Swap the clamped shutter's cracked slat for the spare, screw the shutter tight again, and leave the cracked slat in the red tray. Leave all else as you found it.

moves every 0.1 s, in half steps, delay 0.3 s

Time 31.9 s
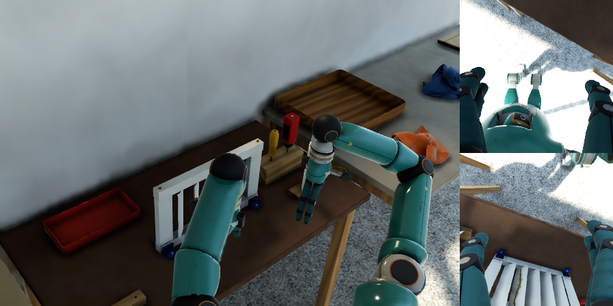C537 R569730510500600500456501410126t500425646i512574647m488574647e634707515 L507718447500600500542500591126t500575645i512426647m488426647e496679376

hold
R500494500 L500494500
R502480499e503480497 L502480499e494498505
R502464499501500502500e505462496 L503462500501500502500e494488508
R500452500e503456497 L502450499e499476508
R500448500e497460500 L502448499e504472507
R500452500e499458498 L500452500e505468506
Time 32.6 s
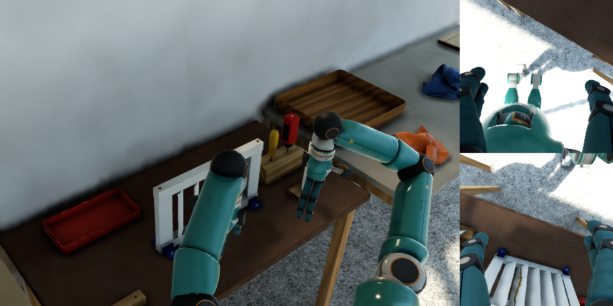C537 R569727509500600501456501410126t500425646i512574647m488574647e634705515 L508714447500600500542500591126t500575645i512426647m488426647e495679377

R500458500e502460499 L500458500e505466503
R500460500500500500500e502460499 L500460500e507466502
R500460500e502460499 L500462500e507468502
R500468500e502462499 L498472501e504474502
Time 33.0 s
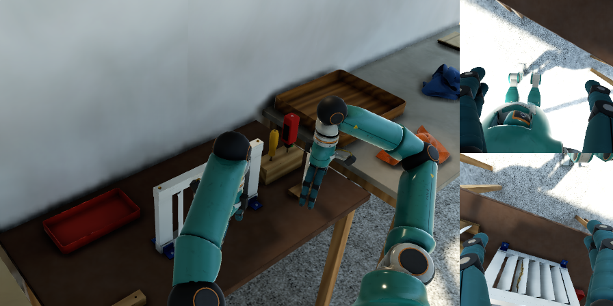C537 R569716509500600501456501410126t500425646i512574647m488574647e634695514 L508703447499600500542500591126t500575645i512426647m488426647e496673378

R498484501e506466498 L497486503e498484501
R497498503499500498500 L496500501499500498500
R498504501
R500502500
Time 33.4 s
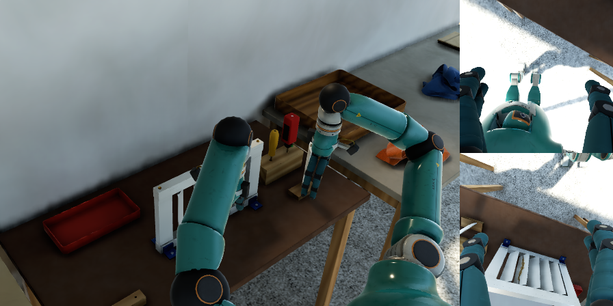C537 R569708509499600501457500410126t500425646i512574647m488574647e634687514 L508696447499600500542500591126t500575645i512426647m488426647e497666378

hold
hold
B502499497
B510498489
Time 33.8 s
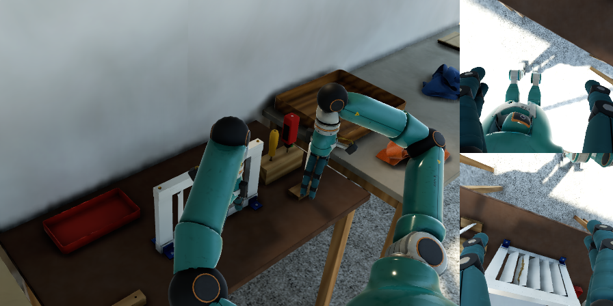C537 R569709510500600500457500410126t500425646i512574647m488574647e635684514 L507696447500600500542500591126t500575645i512426647m488426647e497666379

B522495476
B534491463
B544488452
B552485443
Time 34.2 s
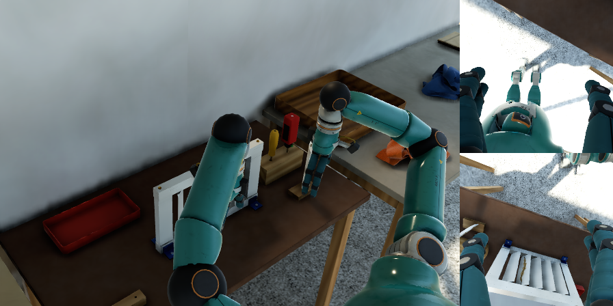C537 R571708511500600500454500411126t500425646i512574647m488574647e635684514 L507696450500600500544500590126t500575645i512426647m488426647e495666381

B557484437
L500500503 B560483434
B561482433
B558483436
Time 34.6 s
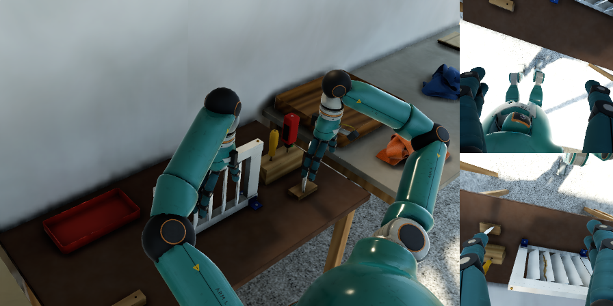C537 R575709528500600500441500419126t500425646i512574647m488574647e640684520 L503696478500600500558500582126t500575645i512426647m488426647e482666408

B553484440
B547486447
B538489457
B527493470
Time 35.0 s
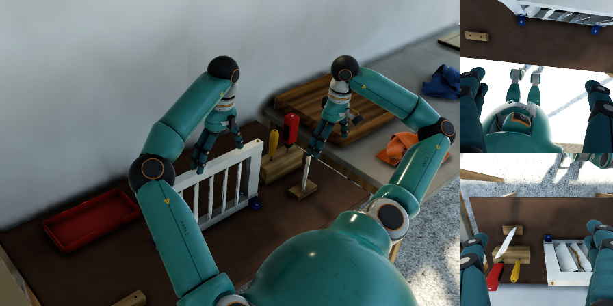C537 R585709549500600500426500432126t500425646i512574647m488574647e647684528 L504697514500600499573500569126t500575645i512426647m488426647e470666449

B515496483
hold
hold
hold
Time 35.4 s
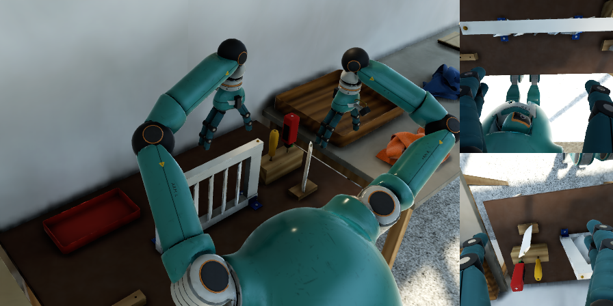C537 R593709560500600500419500442126t500425646i512574647m488574647e653684532 L509697535500600499580501560126t500575645i512426647m488426647e468666478

hold
hold
hold
hold
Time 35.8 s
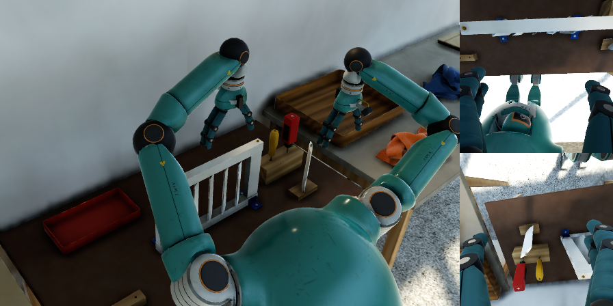C537 R594709559500600500419500442126t500425646i512574647m488574647e653684532 L510696534500600500581500559126t500575645i512426647m488426647e468666479

Rt500502500i500498500m500498500 L489502488500486497500t500497500i500503500m500503500e481490485
Rt500511500i500489500m500489500 L477504477499470493500t500489500i500511500m500511500e460484466
Rt500512500i500488500m500488500 L465504467501456489500t500488500i500512500m500512500e446474451
Rt500510499i500489499m500489499 L460506458501446486500t500489500i500511500m500511500e434482443
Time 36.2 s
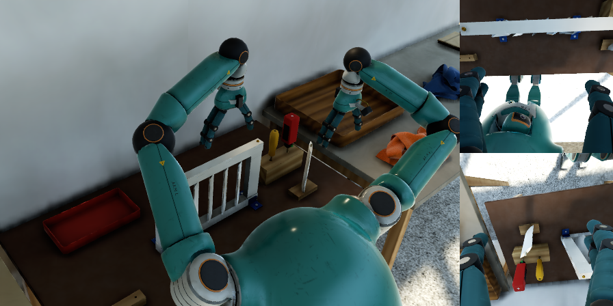C537 R594709560500600500419500442126t500425646i512574647m488574647e653684532 L510696534500600500580500560126t500575645i512426647m488426647e468666479

Rt500507499i500490499m500490499 L458506455500442484500t500492500i500511500m500511500e430494442
Rt500506500i500489500m500489500 L456508456498444486500t500494500i500511500m500511500
Rt500506500i500488500m500488500 L456506456498442486500t500495500i500511500m500511500
Rt500506500i500494500m500494500 L458506455498442486500t500495500i500504500m500504500
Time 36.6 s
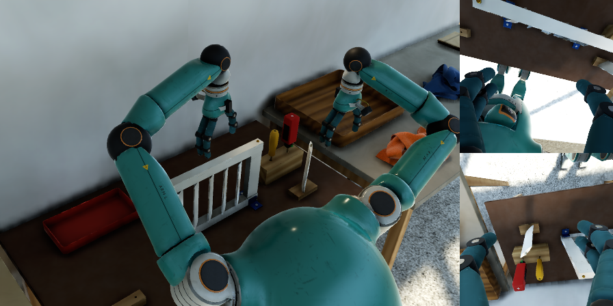C537 R594709560500600500419500442105t500438646i512560647m488560647e653684532 L502698526509600502553494584105t500562646i512440647m488440647e456661470

Rt500507500i500495500m500495500 L458506455500442484500t500493500i500504500m500504500
Rt500508500i500497500m500497500 L458508455501444486500t500499500i500502500m500502500
Rt500500501i500496500m500496500 L456508456499444487500t500492501i500511500m500511500
Rt500510501i500488500m500488500 L458506455498442486500t500497500i500501500m500501500
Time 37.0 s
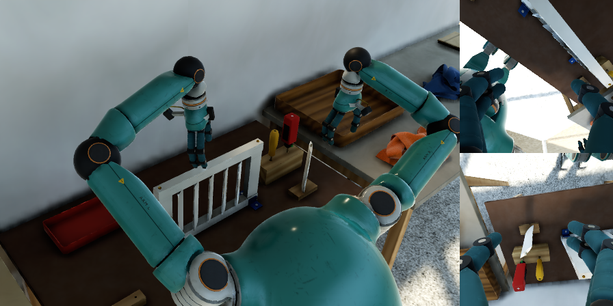C537 R594709560500600500419500442087t500445646i512549647m488549647e653684532 L493699517518598507511491599088t500555646i512450647m488450647e442662456

Rt500503500i500499500m500499500 L459506456498442486500t500496500i500502500m500502500
Ri500499500m500499500 L459508456498442486500t500500499i500496500m500496500
Rt500499499i500505500m500505500 L458508455500444484500t500500499
L459508456501444486500
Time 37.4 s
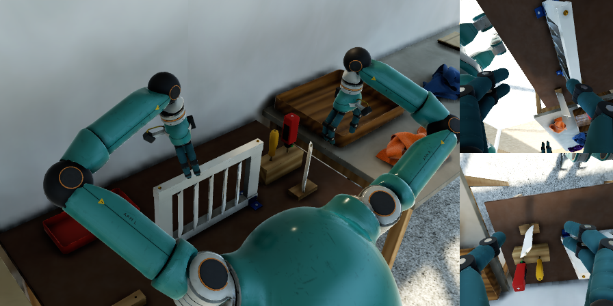C537 R594709560500600500419500442072t500452647i512542647m488542647e653684532 L483701507523596516467492594077t500549646i512455647m488455647e432664439

L465506464498452489500
L475504471498464491500
L487502485499480496500
hold
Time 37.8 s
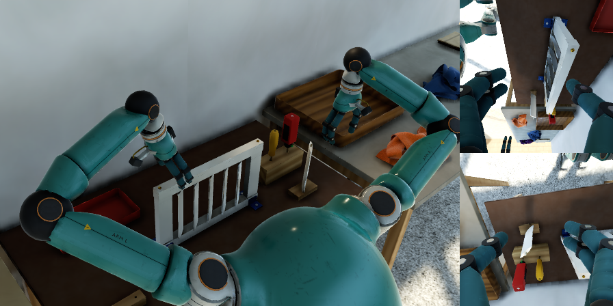C537 R594709560500600500419500442075t500453646i512545647m488545647e653684532 L475702498524593527431497572079t500549645i512453647m488453647e426667421

hold
hold
L500500500
hold
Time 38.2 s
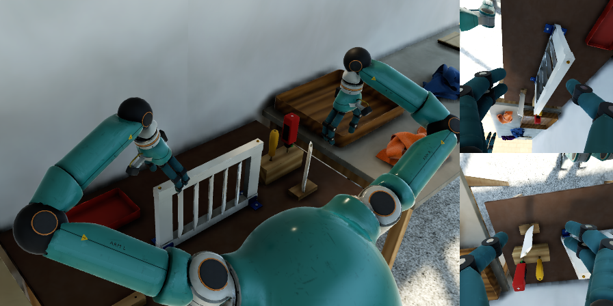C537 R594709560500600500419500442075t500453645i512545647m488545647e653684532 L472703495523593529422500562079t500549645i512453647m488453647e425669414

R500502503
R497504505500500503500
R495504507
R497504508500500503500
R495506512501500504500e498508504
R493508514501500504500e500512506
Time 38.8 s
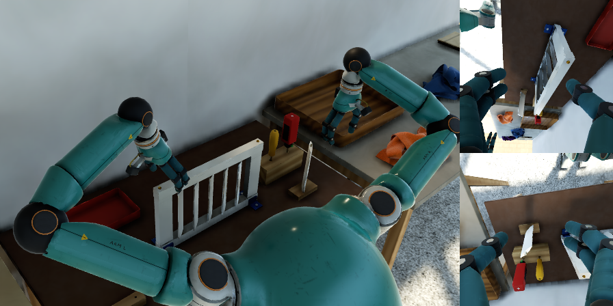C537 R593709560499600500419500442075t500453645i512545647m488545647e653684532 L472703495523593529422500563079t500549645i512453647m488453647e425669414

R493508514501500504500e498508504
R493508517500500506500e500504503
R493512519501500507500e498506504
R490510522502500506500e500508506
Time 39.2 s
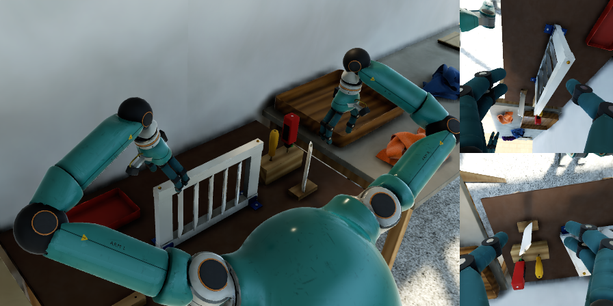C537 R592711563497600500419498442075t500453645i512545647m488545647e653686533 L472703495523593529422500563079t500549645i512453647m488453647e425669414

R489512523502500506500e498510507
R487512525501498507500e497506505
R488514526501498507500e498512507
R488514529504500507500e498510507
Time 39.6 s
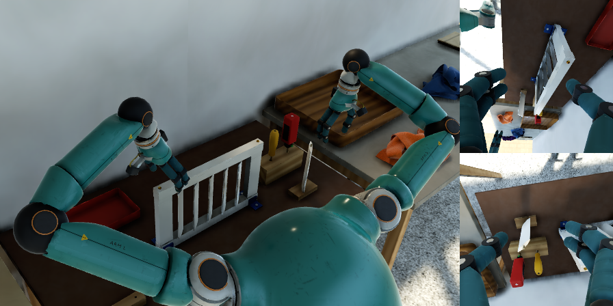C537 R590713567492600501419494442075t500453645i512545647m488545647e653687534 L472703495523593529422500563079t500549645i512453647m488453647e425669414

R488514532505500509500e497506505
R488516532504500507500e495506507
R488516532504500507500e494510511
R487512533504500507500e494510511
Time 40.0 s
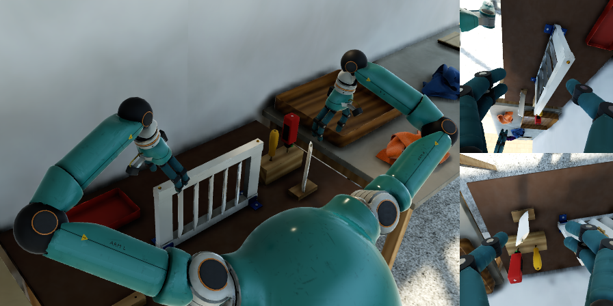C537 R587716573487599502420491441075t500453645i512545647m488545647e652689535 L472703495523593529422500563079t500549645i512453647m488453647e425669414

R488514535505500506500e492506509
R488514537505500506500e492506509
R486512536507498508500e494510511
R488512537508498506500e494510511
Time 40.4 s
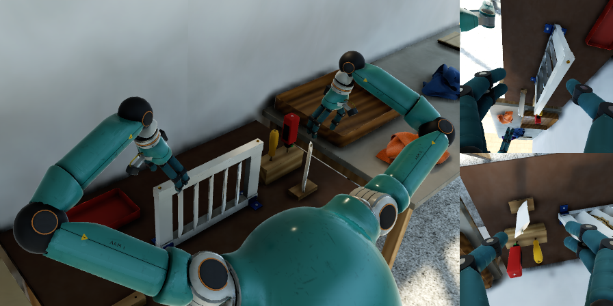C537 R584719580481598505421488440075t500453645i512545647m488545647e651690537 L472702495523593529422500563079t500549645i512453647m488453647e425669414

R489514539507500505500e491504511
R488512537507500505500e491504511
R488510537507498505500e489504512
R491510538508498503500e491500508
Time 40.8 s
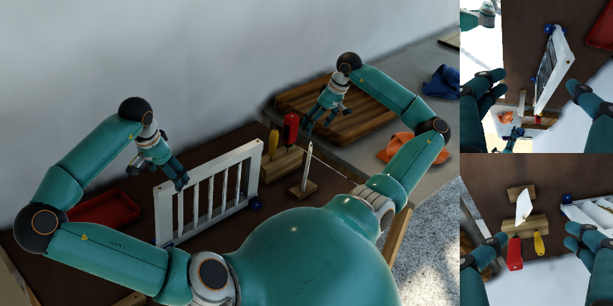C537 R581722588477597509422487439075t500453645i512545647m488545647e649692539 L472702495523593529422500563079t500549645i512453647m488453647e425669414

R492508536508500503500e491500508
R492508536508500503500e491498508
R492506536508500503500e491498508
R495506534508500501500e492498507
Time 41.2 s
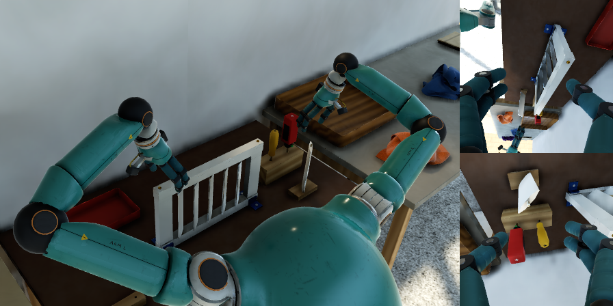C537 R579725597474596513423488437075t500453645i512545647m488545647e647691541 L472703495523593529422500563079t500549645i512453647m488453647e425669414

R495504531508498501500e491498508
R495502531508498501500e494492502
R497504530508500501500e494492502
R500500527508500501500e496492501
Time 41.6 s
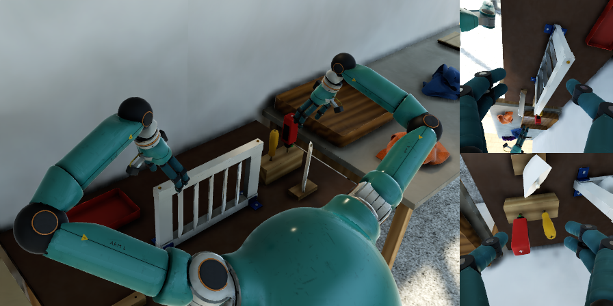C537 R577726604472594519423490436075t500453645i512545647m488545647e645692543 L472703495523593529422500563079t500549645i512453647m488453647e425669414

R501502526507500502500e497498503
R501500526507500502500e497494500
R501502523507500499500e496492501
R500500518507500499500e497494500
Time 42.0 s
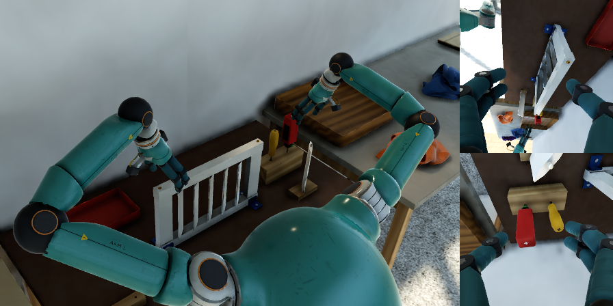C537 R576727611472593524424494435075t500453645i512545647m488545647e643690544 L472703495523593529422500563079t500549645i512453647m488453647e425669414

R500498516e495498504
R502500514504500499500e497500503
R503500513504500499500e499494498
R501500510504500499500
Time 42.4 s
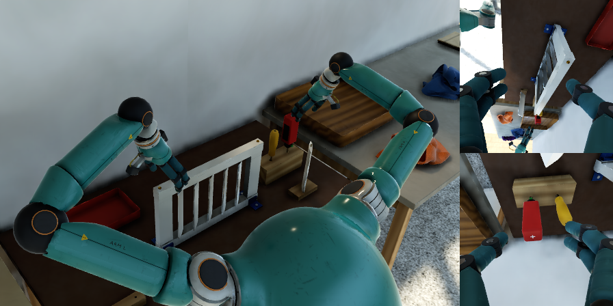C537 R576727616472592529424497435075t500453645i512545647m488545647e642689545 L472703495523593529422500563079t500549645i512453647m488453647e425669414

R501498507
R500500506
hold
hold
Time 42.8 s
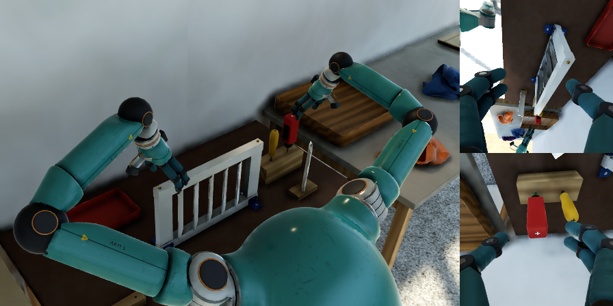C537 R577727619472591531424500434075t500453645i512545647m488545647e642689545 L472703495523593529422500563079t500549645i512453647m488453647e425669414

hold
R494520505t500505500i500495500m500495500
R486544512501498502500
R479566518t500505500i500495500m500495500
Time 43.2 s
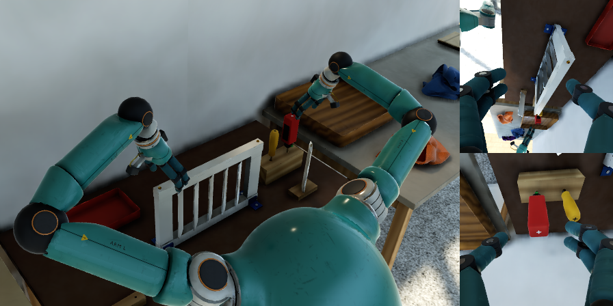C537 R577727619472591531424500434075t500453645i512545647m488545647e641689546 L472703495523593529422500563079t500549645i512453647m488453647e425669414

R477574523t500505500i500495500m500495500
R479574524t500505500i500495500m500495500
R479566524t500505500i500495500m500495500
R482554519t500505500i500495500m500495500
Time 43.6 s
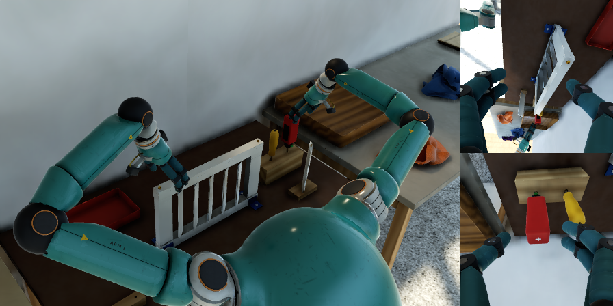C537 R574735622472590532425500434067t500457645i512541647m488541647e640691547 L472703495523593529422500563079t500549645i512453647m488453647e425669414

R486542515t500505500i500495500m500495500
R494524508t500505500i500495500m500495500
Rt500505500i500495500m500495500
Rt500505500i500495500m500495500
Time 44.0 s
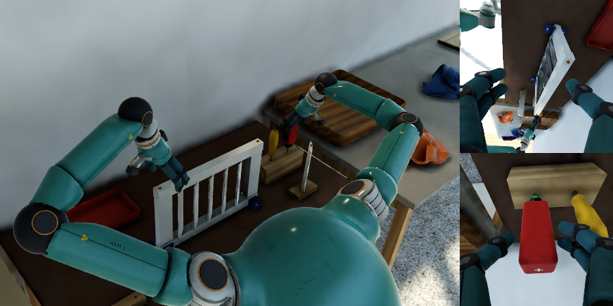C537 R569749627472591531425499434056t500463646i512536647m488536647e636698552 L472703495523593529422500563079t500549645i512453647m488453647e425669414

Rt500505500i500495500m500495500
Rt500505500i500495500m500495500
Rt500505500i500495500m500495500
Rt500505499i500496499m500496499
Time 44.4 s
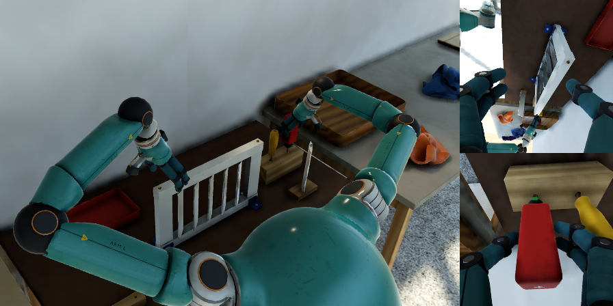C537 R569753628472590532425500434045t500469646i512530647m488530647e635699553 L472703495523593529422500563079t500549645i512453647m488453647e425669414

Rt500516495i500488497m500488497
Rt500526489i500480493m500480493
Rt500529487i500478492m500478492
Rt500529488i500477492m500477492
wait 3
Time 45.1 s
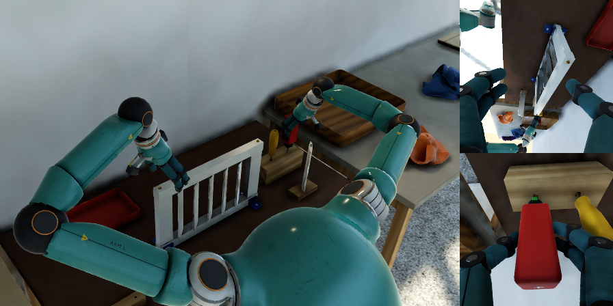C537 R569753628472591532425499434036t500474645i512527646m488526646e635699553 L472703495523593529422500563079t500549645i512453647m488453647e425669414

hold
R500496500
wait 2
R500486500
R500472500
R502452499
R500432497e496478498
R500412497e493472498
R499402496 L503500503502500499500
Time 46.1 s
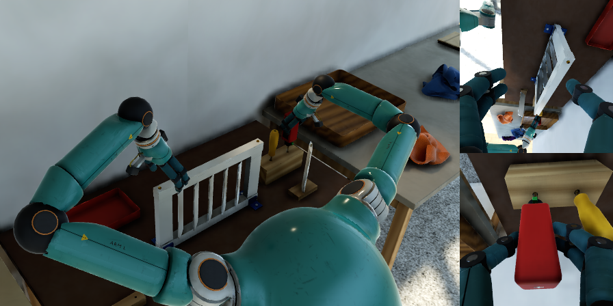C537 R568750628471590532425499434036t500474645i512527646m488526646e635699553 L472703495523593529422500563079t500549645i512453647m488453647e425669414

R497402487 L517498522506496498500
R494406476500496500500 L537496545512492495500
R491414460502488499500 L557494567516490491500e511482546
R486418448500480500500 L568492584520488490500
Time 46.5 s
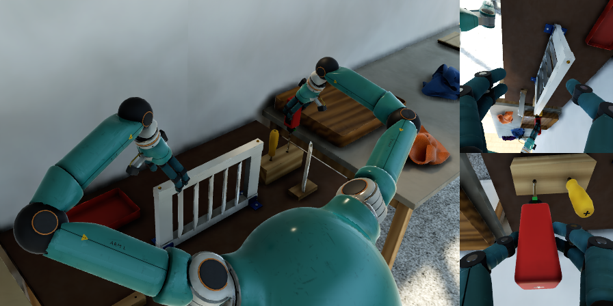C537 R569732627472590532425500434036t500474645i512527646m488526646e633694553 L472703495524593529422500563079t500549645i512453647m488453647e425669415

R486422438500478500500 L572490588522486489500
R483424432500478500500 L574492590523486487500
R482428431500478500500 L574492590523486487500
R480430429500478500500 L574492590523484487500
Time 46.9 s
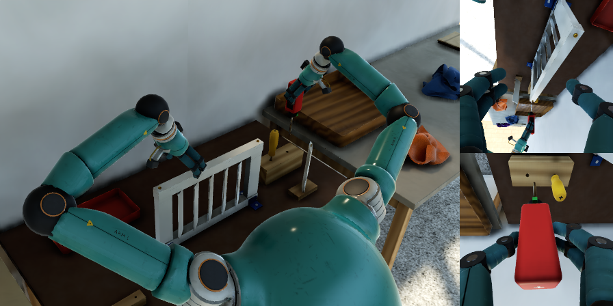C537 R566713619469590530431500428036t500474645i512527646m488526646e632689552 L483701509526588541418498557079t500549645i512453647m488453647e427666425

R473436430500478500500 L574490590525484489500e541478568
R464446435498478501500 L574490590525486489500e548476567
R449458439497476500500 L575492591523486487500e554482570
R437472444499478498500 L573492593523486487500e558490572
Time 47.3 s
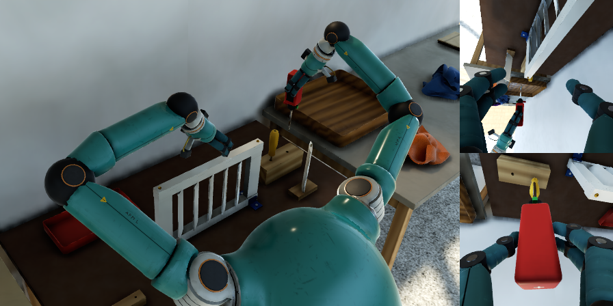C537 R562697604465590525444501417036t500474645i512527646m488526646e632686551 L500700530528577557412497547080t500549645i512453647m488453647e434662441

R423484445500478500500 L572492594525486489500e562496573
R418492449500478500500 L571490590525486489500e565500571
R428498457500482500500 L562492573520486490500e558506560
R443500468500486500500 L549494558516490491500e547510547
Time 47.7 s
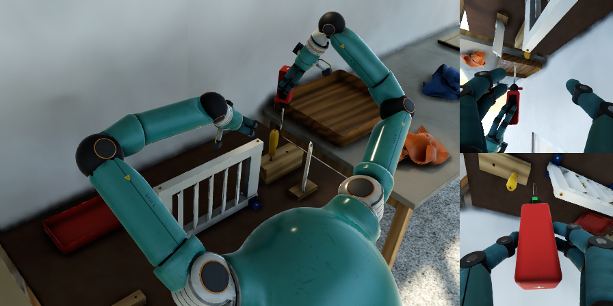C537 R552688590462591518458500409036t500474645i512527646m488526646e625683554 L516698550527564572407498537080t500549645i512453647m488453647e446659457

R469500482498492501500 L525496534510494494500
L506498510
hold
R502496499501500502500
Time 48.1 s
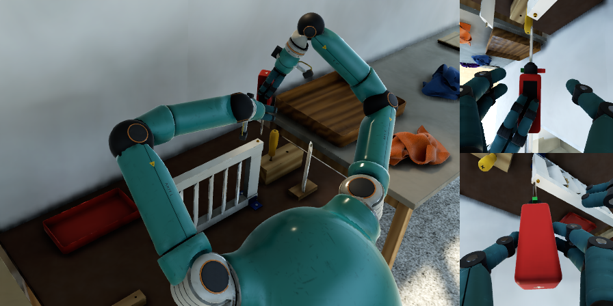C537 R536687581460591513471501404036t500474645i512527646m488526646e615683558 L529696566524551582404500528080t500549645i512453647m488453647e458659470

L500500500
hold
hold
hold
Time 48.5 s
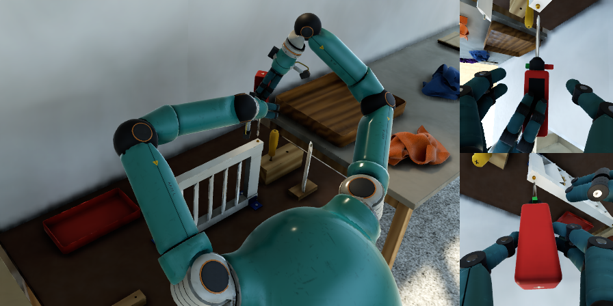C537 R535687580459591512473500404036t500474645i512527646m488526646e614683558 L530696568524550584404500527080t500549645i512453647m488453647e459660471

L507514520
L514528543
L518536554498500501500
L518532548
L518518524
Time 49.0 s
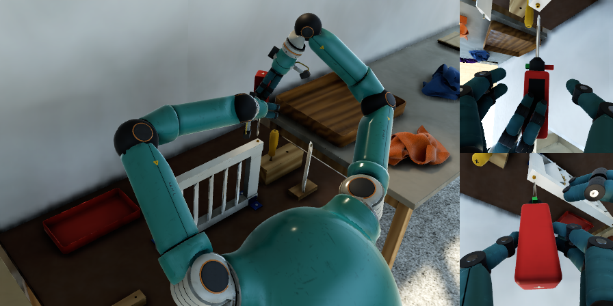C537 R535687580459590512473500404036t500474645i512527646m488526646e614683558 L531697569524549584404500527080t500549645i512453647m488453647e460661472

L520506501e517498507
L519498494
L517500495
L517500495
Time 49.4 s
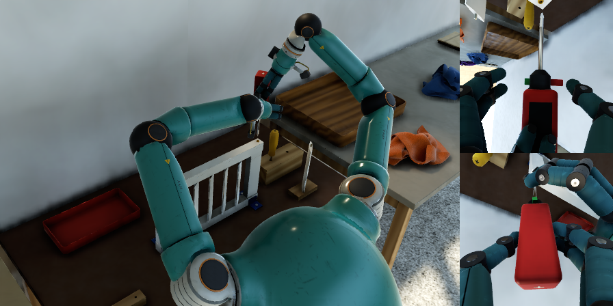C537 R535687580459590512473500404036t500474645i512527646m488526646e614683558 L535703578524551583404500528080t500549645i512453647m488453647e466666479

L514498495
L512498495t500496501
L503498497
L483498505
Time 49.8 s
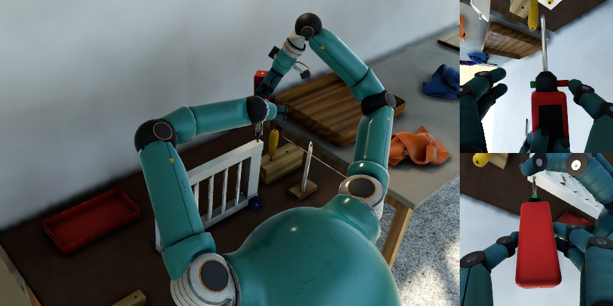C537 R535687580459591512472500404036t500474645i512526646m488526646e614683558 L538704578523550583404500527083t500552645i512453647m488453647e469665480

L465498509t500496500
L471500507t500498500
Lt500500499
R503498500 L500500500
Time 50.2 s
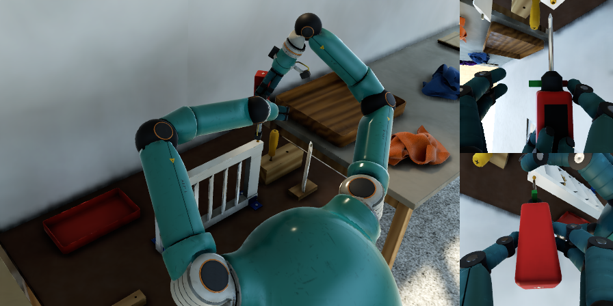C537 R535687580459590512473500404036t500474645i512526646m488526646e614683558 L538703578524550583404500528080t500549646i512453647m488453647e468665480

Lt500501500
R503500500 L499498496t500497500i500503500m500503500
R507508502498500504500 L493484474t500489500i500511499m500511499
R511516504498500507500 L483470448t500489500i500511500m500511500e471470464
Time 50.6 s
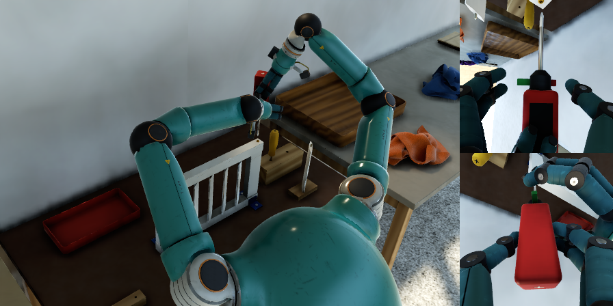C537 R535687580459590512473500404036t500474645i512526646m488526646e614683558 L535703578524550583404500528079t500548645i512453647m488453647e466666479

R508516501 L469466426498502501500t500490500i500512500m500512500e455460443
R503514497 L453470413494506505500t500497500i500503500m500503500e442464431
R499510498 L429488416487512509500t500487498i500510499m500510499e430480426
R500510500 L411506423481516512500t500497500i500503500m500503500e424496423
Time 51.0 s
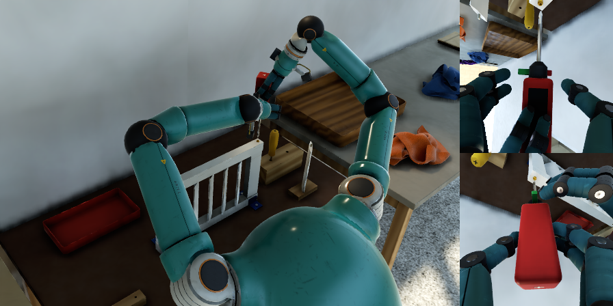C537 R536689581457589511472499404036t500474645i512526646m488526646e618684557 L533700573524550583404500527063t500540645i512460647m488460646e463663475

R500512500 L404518427478518514500t500487497i500511498m500511498e424514426
R501514502 L404520427478518514500t500503501i500499500m500499500e430522426
R501520502 L403520429478520514500e437526428
R498526501 L401520430478520514500
